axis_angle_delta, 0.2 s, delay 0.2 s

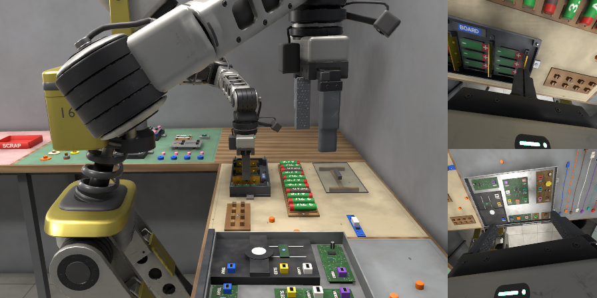R 330 -399 315, 0 0 -100, 0 -100 0, 110. L 304 163 57, 0 0 -100, -12 -99 0, 1. Base. Camera 177 -937 449, 6 96 -27, 100 -7 -3

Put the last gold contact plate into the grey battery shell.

right position: 0.0 0.0 0.0
left position: 0.0 -0.1 -0.2; rotation: 0.74 -0.37 0.56 0.1; gripper: 0.0
base: 0.0 0.0 0.0
